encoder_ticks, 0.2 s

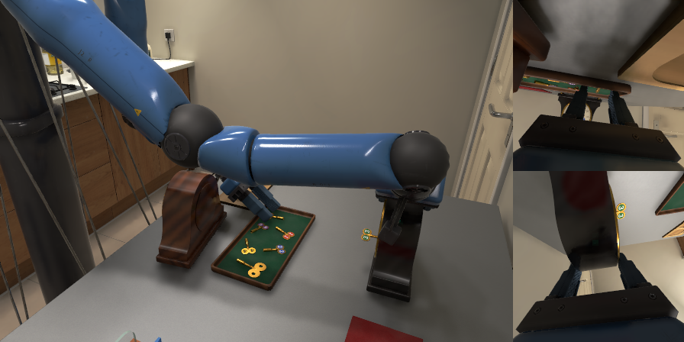R joints 16 43 54 50 -91 -82, 712 -217 154, 27 72 -64, -94 34 0, 67. L joints -44 -7 103 -23 -50 30, 464 -62 22, 72 -28 -63, 37 93 0, 39. Torso joints 717. Base. Camera 471 -820 493, -5 90 -44, 100 5 0
2228,2541,2664,2616,1007,1118,67,1548,1963,3225,1787,1483,2387,39,717,0,0,2048

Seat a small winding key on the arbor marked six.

2228,2544,2657,2615,1004,1118,57,1547,1964,3223,1786,1483,2388,25,717,0,0,2048
